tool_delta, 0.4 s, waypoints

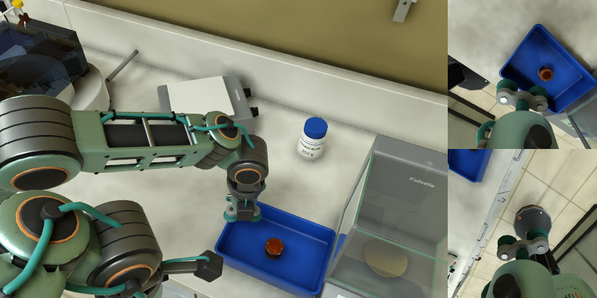R -102 520 154, 0 100 0, 35 0 -94, 40. L 35 694 392, -1 100 0, 100 1 1, 40. Camera 859, 0 77 64, 100 1 0

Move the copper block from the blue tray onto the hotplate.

R500500500500500500500 L477557581499500472500
